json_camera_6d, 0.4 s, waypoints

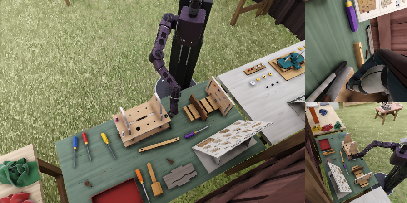R 117 102 1366, -54 63 57, 44 78 -44, 0, tips 12 34 105, 15 42 105, 5 36 57, -8 34 51, -18 33 46. Base. Camera 1300, 1 -50 -87
{"arm": {"position": [0.117, 0.102, 1.366], "rotation": [0.720, -0.012, 0.694, 0.440, 0.780, -0.444], "gripper": 0.000, "thumb": [0.012, 0.034, 0.105], "index": [0.015, 0.042, 0.105], "middle": [0.005, 0.036, 0.057], "ring": [-0.008, 0.034, 0.051], "little": [-0.018, 0.033, 0.046]}, "base": [0.000, 0.000, 0.000]}

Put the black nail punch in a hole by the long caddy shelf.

{"arm": {"position": [0.107, 0.122, 1.393], "rotation": [0.720, -0.012, 0.694, 0.441, 0.780, -0.443], "gripper": 0.000, "thumb": [0.013, 0.045, 0.101], "index": [0.015, 0.034, 0.102], "middle": [0.005, 0.036, 0.061], "ring": [-0.008, 0.034, 0.054], "little": [-0.018, 0.033, 0.048]}, "base": [0.000, 0.000, 0.000]}
